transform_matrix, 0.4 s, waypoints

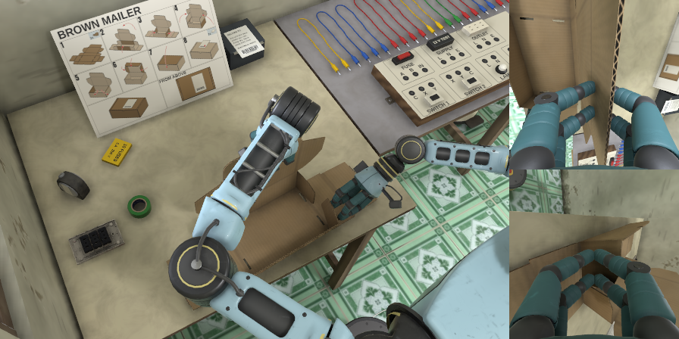R 397 -41 57, -1 82 -57, 0 57 82, 0, tips 18 -7 131, 19 7 131, -19 6 130, -19 -6 130. L 528 93 244, 27 0 -96, 96 0 27, 0, tips 18 8 127, 19 -4 127, -19 -5 127, -19 8 128. Base. Camera 94 435 1098, 42 -30 -86, -53 -85 3
right matrix: -1.000 0.002 -0.008 0.397 -0.005 0.574 0.819 -0.041 0.006 0.819 -0.574 0.057; gripper: 0.000; thumb: 0.018 -0.007 0.131; index: 0.019 0.007 0.131; middle: -0.019 0.006 0.130; ring: -0.019 -0.006 0.130
left matrix: -0.003 0.962 0.275 0.528 1.000 0.003 -0.001 0.093 -0.002 0.275 -0.962 0.244; gripper: 0.000; thumb: 0.018 0.008 0.127; index: 0.019 -0.004 0.127; middle: -0.019 -0.005 0.127; ring: -0.019 0.008 0.128
base: 0.000 0.000 0.000

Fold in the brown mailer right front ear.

right matrix: -1.000 0.002 -0.003 0.411 -0.001 0.576 0.818 0.007 0.003 0.818 -0.575 0.043; thumb: 0.018 -0.005 0.129; index: 0.019 0.003 0.130; middle: -0.019 0.004 0.129; ring: -0.019 -0.003 0.128
left matrix: 0.003 0.963 0.271 0.527 1.000 -0.002 -0.005 0.094 -0.004 0.271 -0.963 0.238; thumb: 0.018 -0.006 0.120; index: 0.019 0.019 0.111; middle: -0.019 0.019 0.112; ring: -0.019 -0.020 0.109
